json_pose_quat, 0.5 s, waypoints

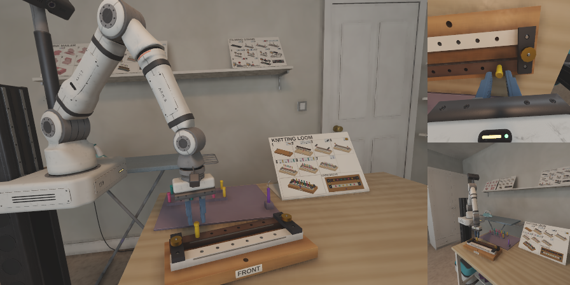R 501 -180 112, 0 0 -100, -98 -22 0, 25. Base. Camera 550 -695 406, 2 99 -15, 100 -3 -6
{"arm": {"position": [0.501, -0.180, 0.112], "rotation": [0.000, -0.781, 0.625, -0.002], "gripper": 0.025}, "base": [0.000, 0.000, 0.000]}

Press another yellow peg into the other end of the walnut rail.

{"arm": {"position": [0.556, -0.005, 0.119]}}
